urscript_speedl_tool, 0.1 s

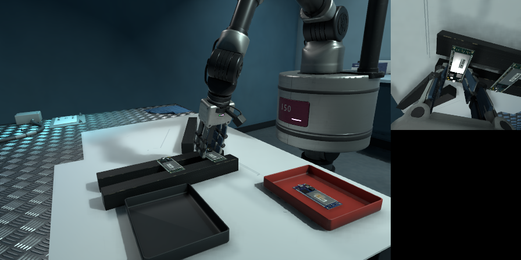R 31 272 722, -17 94 30, -88 0 -48, 44. Camera 340, -1 29 96, 100 4 0

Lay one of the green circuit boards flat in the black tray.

speedl(in_tool([-0.004, 0.000, -0.010, 0.00, 0.00, 0.00]), a=5)
rq_move(171)
